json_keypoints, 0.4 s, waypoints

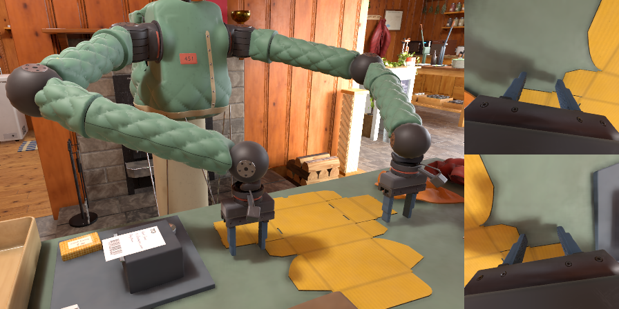R 834 -205 24, 0 0 -100, -21 -98 0, 61. L 925 213 25, 0 0 -100, -21 -98 0, 59. Base. Camera 1364 -546 470, -82 47 -33, 50 87 -1
{"right": {"points": [834.3, -204.7, 144.0, 842.7, -165.7, 23.9, 825.7, -244.5, 24.2]}, "left": {"points": [924.7, 213.3, 144.5, 916.2, 174.4, 24.6, 933.1, 251.6, 24.4]}, "base": [0.0, 0.0, 0.000]}

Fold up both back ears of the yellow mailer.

{"right": {"points": [835.9, -203.7, 129.8, 843.5, -164.3, 9.7, 826.6, -243.1, 9.9]}, "left": {"points": [924.3, 211.9, 130.6, 916.4, 173.8, 10.4, 932.6, 251.2, 10.8]}}
